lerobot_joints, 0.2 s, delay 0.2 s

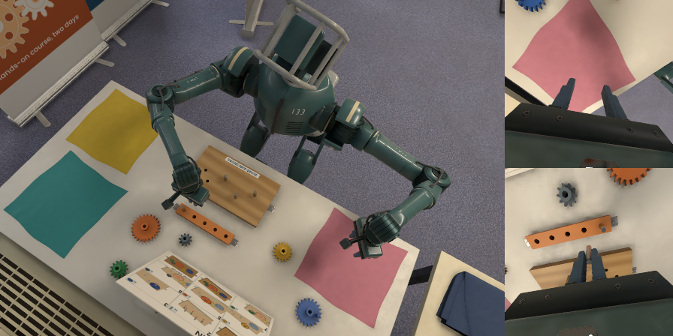R joints 101 24 -90 80 -81 96 56, 519 -97 916, 0 1 -100, 0 -100 -1, 11. L joints 115 80 -94 104 -81 108 -29, 382 427 955, 1 -1 -100, -81 -58 0, 50. Torso joints 259. Base. Camera 763 208 1955, -39 -17 -90, -51 86 6
{"right_j1.pos": 100.9, "right_j2.pos": 23.8, "right_j3.pos": -90.1, "right_j4.pos": 79.7, "right_j5.pos": -80.9, "right_j6.pos": 95.5, "right_j7.pos": 56.3, "right_grip.pos": 10, "left_j1.pos": 114.7, "left_j2.pos": 80.3, "left_j3.pos": -93.8, "left_j4.pos": 104.2, "left_j5.pos": -80.5, "left_j6.pos": 108.2, "left_j7.pos": -29.1, "left_grip.pos": 45, "t1.pos": 259.4, "forward.pos": 0.0, "left.pos": 0.0, "turn_left.pos": 0.0}

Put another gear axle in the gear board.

{"right_j1.pos": 102.0, "right_j2.pos": 34.4, "right_j3.pos": -89.0, "right_j4.pos": 100.4, "right_j5.pos": -78.6, "right_j6.pos": 95.5, "right_j7.pos": 66.7, "right_grip.pos": 0, "left_j1.pos": 114.7, "left_j2.pos": 80.3, "left_j3.pos": -93.8, "left_j4.pos": 104.2, "left_j5.pos": -80.5, "left_j6.pos": 108.2, "left_j7.pos": -29.1, "left_grip.pos": 45, "t1.pos": 259.4, "forward.pos": -0.1, "left.pos": 0.0, "turn_left.pos": 0.0}
